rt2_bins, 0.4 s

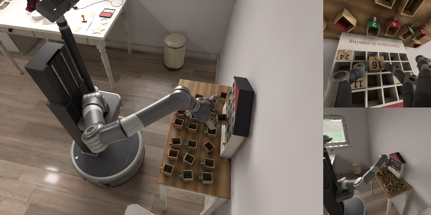R 757 -2 174, 67 27 -69, -26 96 12, 41, tips 0 -33 176, 30 108 169, 0 31 178, -30 108 169. Base. Camera 627 -616 1050, -14 56 -81, 97 24 -1

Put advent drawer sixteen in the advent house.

0 130 128 128 128 128 128 212 128 128 128 128 128 128 128 129 129 128 128 128 128 128 128
